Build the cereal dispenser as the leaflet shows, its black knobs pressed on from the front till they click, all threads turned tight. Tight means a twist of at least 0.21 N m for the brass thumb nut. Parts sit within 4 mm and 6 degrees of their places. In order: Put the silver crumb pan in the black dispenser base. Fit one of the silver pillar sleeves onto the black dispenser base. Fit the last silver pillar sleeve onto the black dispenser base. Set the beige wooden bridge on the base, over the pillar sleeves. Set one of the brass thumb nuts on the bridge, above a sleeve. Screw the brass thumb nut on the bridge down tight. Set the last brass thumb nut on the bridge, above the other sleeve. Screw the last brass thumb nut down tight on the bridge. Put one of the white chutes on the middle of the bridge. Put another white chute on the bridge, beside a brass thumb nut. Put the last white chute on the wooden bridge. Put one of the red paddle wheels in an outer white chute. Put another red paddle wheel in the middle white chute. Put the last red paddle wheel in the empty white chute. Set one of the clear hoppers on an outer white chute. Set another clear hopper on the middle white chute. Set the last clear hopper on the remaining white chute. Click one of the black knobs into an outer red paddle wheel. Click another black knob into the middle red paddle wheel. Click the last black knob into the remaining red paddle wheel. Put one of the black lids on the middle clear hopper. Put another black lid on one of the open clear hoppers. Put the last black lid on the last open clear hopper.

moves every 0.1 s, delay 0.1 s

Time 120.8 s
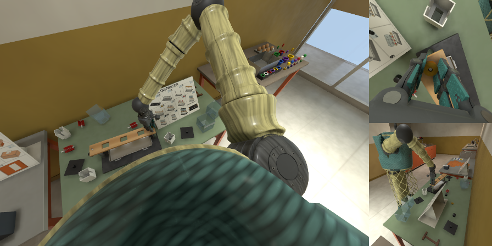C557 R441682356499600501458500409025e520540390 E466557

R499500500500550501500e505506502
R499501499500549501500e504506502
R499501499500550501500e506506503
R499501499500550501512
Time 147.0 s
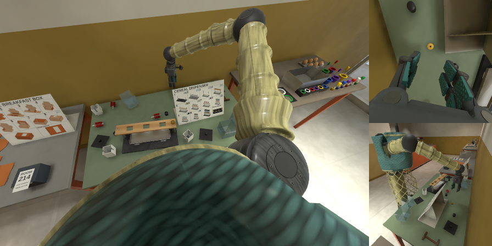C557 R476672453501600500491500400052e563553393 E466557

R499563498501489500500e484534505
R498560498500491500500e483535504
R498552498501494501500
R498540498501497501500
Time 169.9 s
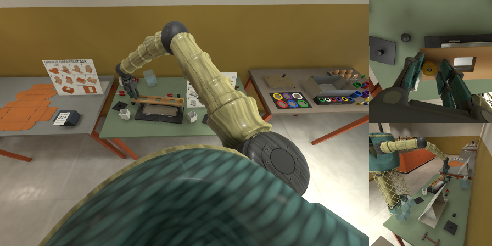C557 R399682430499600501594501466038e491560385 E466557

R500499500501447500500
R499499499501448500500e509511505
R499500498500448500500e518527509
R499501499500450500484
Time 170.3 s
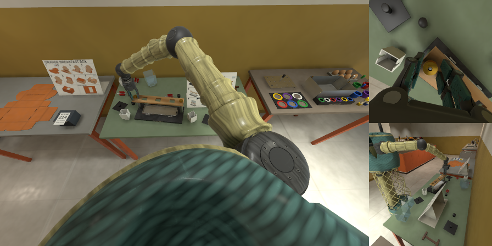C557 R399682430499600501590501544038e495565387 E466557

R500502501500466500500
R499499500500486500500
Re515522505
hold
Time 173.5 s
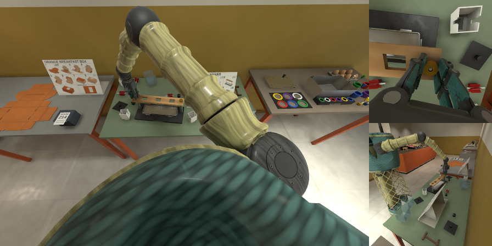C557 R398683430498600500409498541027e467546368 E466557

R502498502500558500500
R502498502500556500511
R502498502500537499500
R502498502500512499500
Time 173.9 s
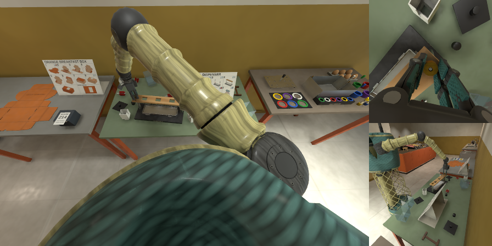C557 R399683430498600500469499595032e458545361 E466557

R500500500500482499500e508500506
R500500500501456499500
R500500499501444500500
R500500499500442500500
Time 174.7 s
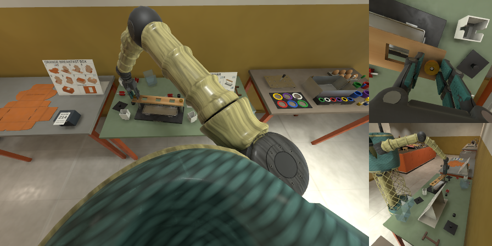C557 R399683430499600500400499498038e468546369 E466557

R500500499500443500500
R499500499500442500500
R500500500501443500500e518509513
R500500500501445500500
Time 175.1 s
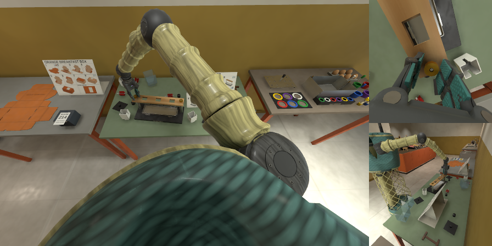C557 R399682430498600500438499422038e476549375 E466557

R500500499500445499500
R500500499500445499500
R499500499500446500500e515512510
R500500499500446501500
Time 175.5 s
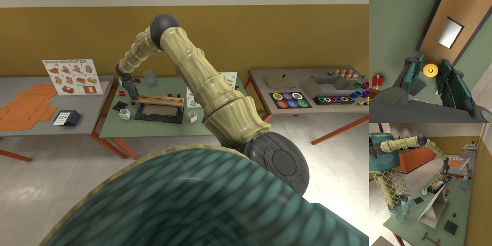C557 R399683430499600500517500401038e482553380 E466557

R500500500501446501500
R500500500501447500500
R499500498500447499500e513516508
R499500499500447500500
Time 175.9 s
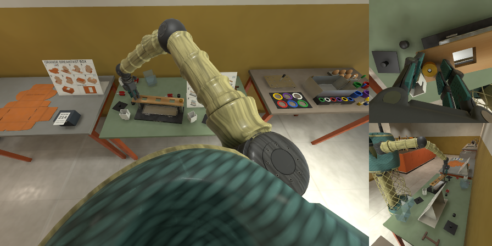C557 R399682430499600501584501445038e488558383 E466557

R500500500500448501500e513513507
R500500500501448500500
R499500499501448500500
R499500498500447500500e517520507
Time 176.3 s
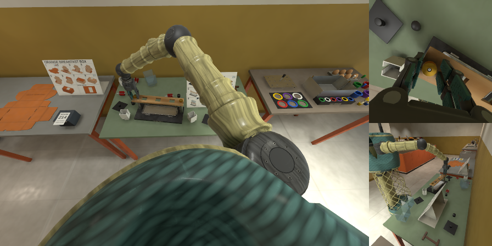C557 R398682430499600501598501522038e493563386 E466557

R499500498500448500484e525538512
R501500501500463500500
R501500501500484500500
R499499499500495500500
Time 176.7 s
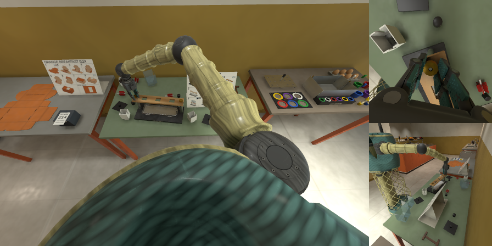C557 R398682430499600500566501575026e500574388 E466557

hold
hold
R500499499
Re506507502
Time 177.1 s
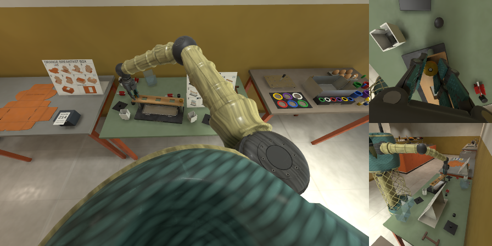C557 R398682430499600500564501577025e500574389 E466557

hold
Re505505501
hold
hold
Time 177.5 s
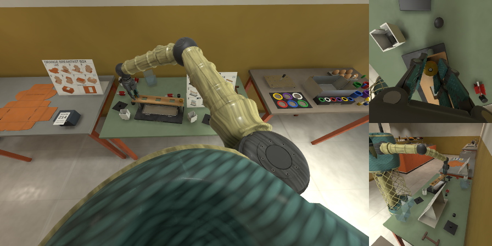C557 R399682430499600500564501577025e501575389 E466557

R500499498500525500500
R500500499500548500500
R501499500500554500500
R501499500500553500500e468453485
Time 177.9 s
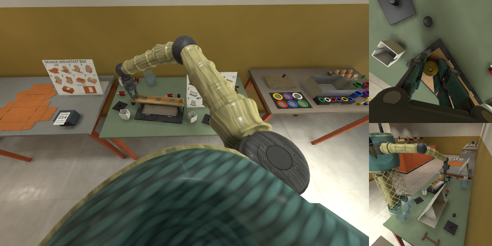C557 R398683430499600501591501541025e500573389 E466557

R501499500499554500500
R501498500500559499500
R501498500500557499500e486485493
R502498500500554500500
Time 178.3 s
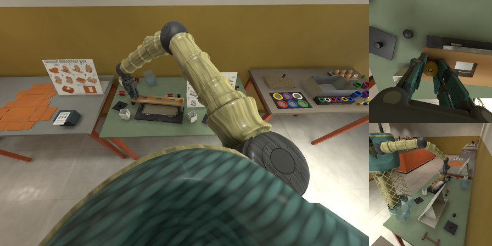C557 R399683430499600500592501461025e490560385 E466557

R502498500500554500500
R502498500500554499500e489489493
R501498500500554499500
R502498501500554500500
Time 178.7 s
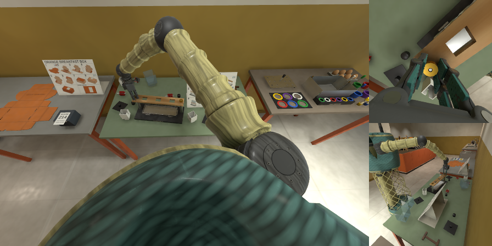C557 R399683430498600500534501406025e486556382 E466557

R502498501499554500500
R502498501499555499500e487490490
R502498501500557499500
R502498501500557499500
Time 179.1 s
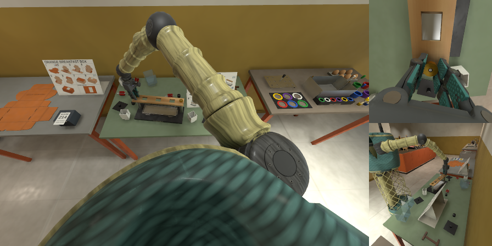C557 R398683430498600500453499412025e480551378 E466557

R502498501500557500500
R502498501500557500500e483492488
R502497502499557499500
R502497502499557500500
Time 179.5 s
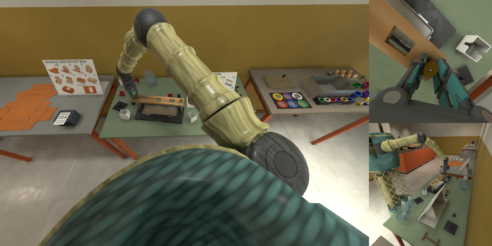C557 R398683430498600500402498479025e472548372 E466557

R502497502500557500500
R502497502501557499500
R502497502500557499500e482495484
R502497502500557500500
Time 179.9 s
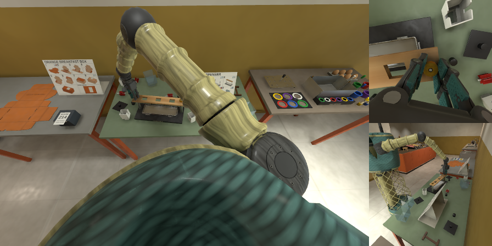C557 R398683430498600500421499561025e464546366 E466557

R502497502500546500513
R502497502501521499500
R501498501501493499500
R500500500501466500500
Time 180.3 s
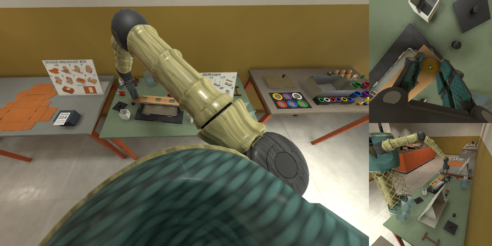C557 R399683430499600500459499591038e458545361 E466557

R500500500501450500500
R501500500501444499500e520503517
R500500499500444499500
R500500499500444500500
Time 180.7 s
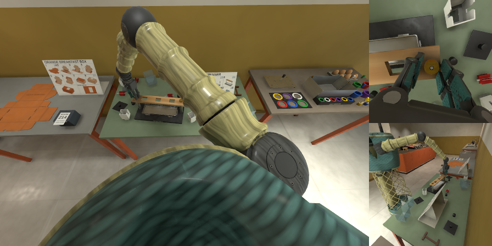C557 R399683430499600501408499539038e464545366 E466557

R500500499500443500500
R500500499500443500500
R499500500500444500500
R499500500501444500500
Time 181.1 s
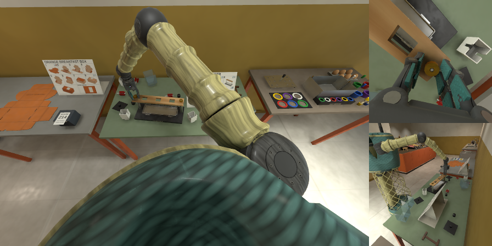C557 R399683430499600500410499455038e472547372 E466557

R500500499501445500500e518508513
R500500498500444500500
R500500500500444500500
R500500500500444500500
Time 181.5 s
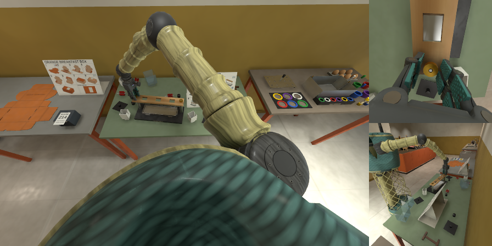C557 R399683430499600500475500403038e479551378 E466557

R499500499501444500500
R500500499501445500500e515510509
R499499499500446500500
R500500500500447500500
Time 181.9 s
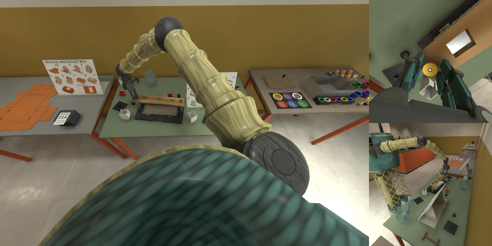C557 R399683430499600501556501417038e486556382 E466557

R500501499500447500500
R500500499501447500500e512511507
R499499499501447500500
R500500500500447500500
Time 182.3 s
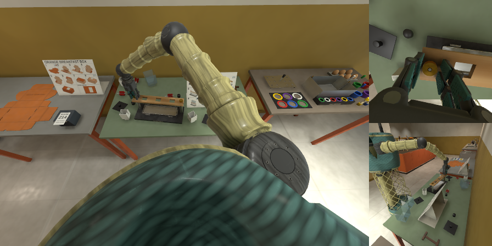C557 R399683430499600501599501483038e490560385 E466557

R500500500500448500500
R499500498500449500500e516521508
R499500498500450500481e527538512
R501500501500464500500
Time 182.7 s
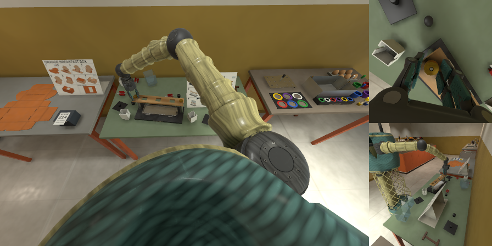C557 R399683430499600500581500558038e495566387 E466557

R501500502500483501500
hold
hold
R499500500500522500500e502504501
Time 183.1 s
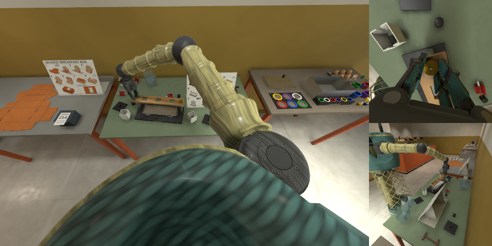C557 R399683430499600500564501577027e500574389 E466557

R500500500500544500500
R500500500500551500500e499495499
R500500500500552500500
R500500500499552500500e496493498
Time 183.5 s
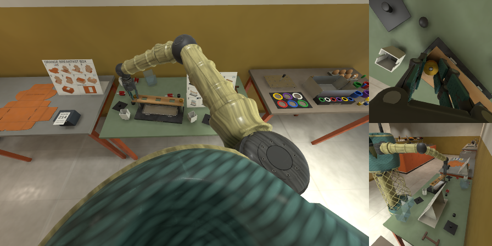C557 R399683430499600501597501526027e500573389 E466557

R500500500499551500500e497494498
R501500500500551500500
R501500500500551500500e497492498
R501500500500552500500
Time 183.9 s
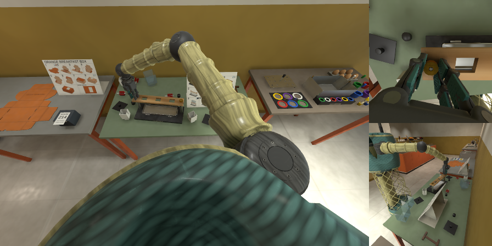C557 R398682430499600501587502451027e497569388 E466557

R502500500499552500500e496492498
R502500500499551500500
R502500500499551499500e494493497
R502500499499552499500
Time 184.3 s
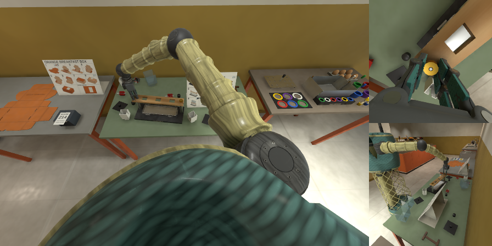C557 R398683430498600500527501404027e496566387 E466557

R502500499499552499500e493490496
R502500499499553499500
R502500499499554499500e491491495
R502500499499554499500
